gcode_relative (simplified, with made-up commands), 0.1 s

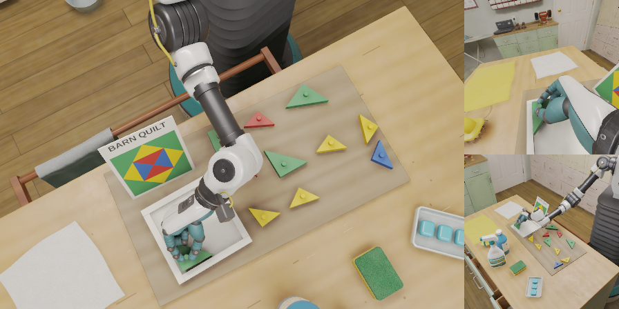R 503 -614 939, 55 -45 -71, -62 -79 1, 0, tips 15 35 124, 16 57 126, 7 44 67, -10 42 59, -22 41 54. Base. Camera 585 -558 1850, -19 17 -97, 68 74 0

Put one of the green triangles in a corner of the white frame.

G91 G1 X0.5 Y0.2 Z-1.5 A0.0 B0.0 C0.0 S0.0
